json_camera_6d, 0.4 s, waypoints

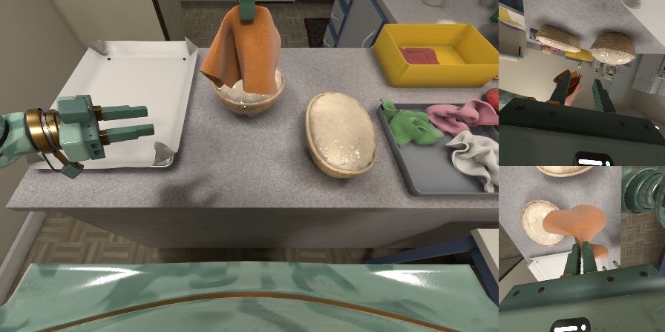R -3 -227 301, 0 45 89, 1 89 -45, 6. L -201 -86 401, 84 -22 49, -46 -77 44, 41. Base. Head 0 60. Camera 498, 0 -50 -87
{"right": {"position": [-0.003, -0.227, 0.301], "rotation": [1.000, -0.009, 0.008, 0.012, 0.891, -0.453], "gripper": 0.006}, "left": {"position": [-0.201, -0.086, 0.401], "rotation": [-0.277, 0.599, 0.751, -0.460, -0.769, 0.444], "gripper": 0.041}, "base": [0.000, 0.000, 0.000], "head": [0.002, 1.049]}

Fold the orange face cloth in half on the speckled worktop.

{"right": {"position": [-0.003, -0.228, 0.301], "rotation": [1.000, -0.009, 0.008, 0.012, 0.891, -0.453], "gripper": 0.007}, "left": {"position": [-0.200, -0.085, 0.402], "rotation": [-0.277, 0.599, 0.751, -0.460, -0.769, 0.444], "gripper": 0.041}, "base": [0.000, 0.001, 0.000], "head": [0.001, 1.048]}
